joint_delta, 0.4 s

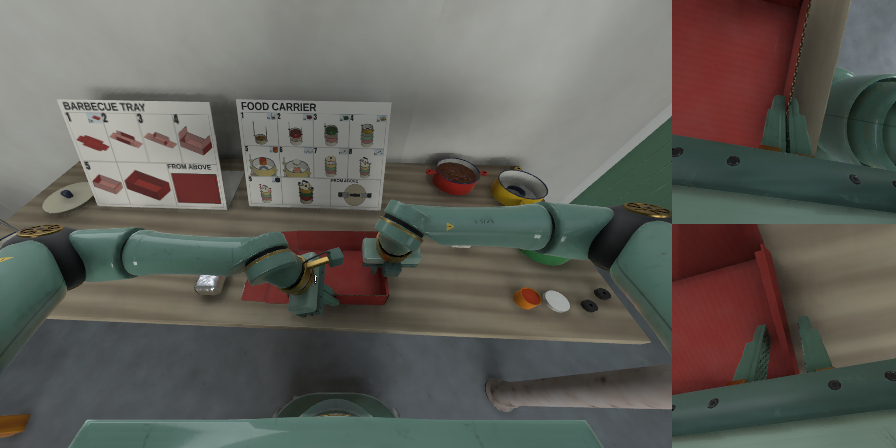R joints 80 34 -94 117 -152 101 55, 428 -112 36, 14 -1 -99, -2 -100 1, 30. L joints 74 35 -96 122 -138 65 -18, 354 7 33, 0 -50 -87, -100 1 -1, 1. Torso joints 263. Base. Head 0 52. Camera 174 0 531, 62 0 -78, 0 -100 0

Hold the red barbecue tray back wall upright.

R549518524534550499425500 L499500500498503499499499
